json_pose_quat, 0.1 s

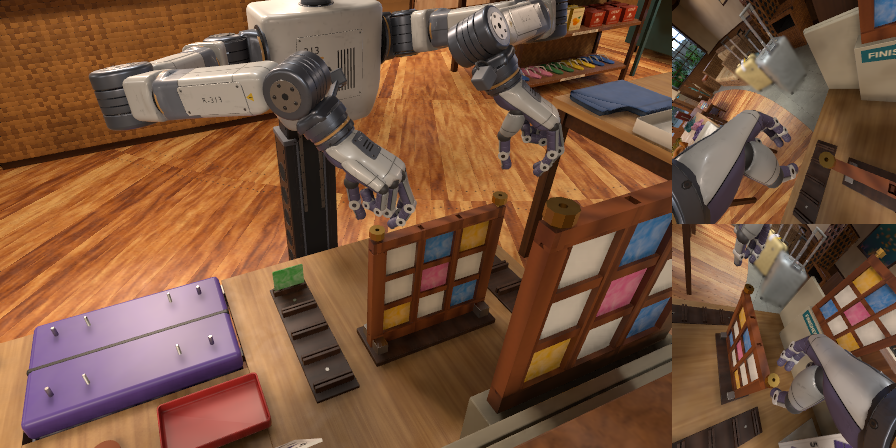R 630 -129 309, 0 1 -100, 66 75 1, 35, tips 14 22 124, 24 71 125, 6 72 125, -10 40 66, -21 39 59. L 614 152 319, 0 0 -100, -64 -76 0, 34, tips 15 -22 125, 24 -72 125, 6 -72 125, -10 -40 66, -21 -39 60. Base. Camera 1135 -393 719, -74 29 -60, 38 92 -3
{"right": {"position": [0.630, -0.129, 0.309], "rotation": [0.003, -0.353, -0.936, -0.007], "gripper": 0.035, "thumb": [0.014, 0.022, 0.124], "index": [0.024, 0.071, 0.125], "middle": [0.006, 0.072, 0.125], "ring": [-0.010, 0.040, 0.066], "little": [-0.021, 0.039, 0.059]}, "left": {"position": [0.614, 0.152, 0.319], "rotation": [0.001, 0.939, -0.343, -0.001], "gripper": 0.034, "thumb": [0.015, -0.022, 0.125], "index": [0.024, -0.072, 0.125], "middle": [0.006, -0.072, 0.125], "ring": [-0.010, -0.040, 0.066], "little": [-0.021, -0.039, 0.060]}, "base": [0.000, 0.000, 0.000]}

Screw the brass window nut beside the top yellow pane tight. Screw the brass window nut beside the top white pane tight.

{"right": {"position": [0.630, -0.129, 0.308], "rotation": [0.004, -0.266, -0.964, -0.006], "gripper": 0.034, "thumb": [0.015, 0.022, 0.124]}, "left": {"position": [0.620, 0.134, 0.314], "rotation": [0.002, 0.967, -0.256, -0.001], "ring": [-0.010, -0.041, 0.066], "little": [-0.021, -0.039, 0.059]}}
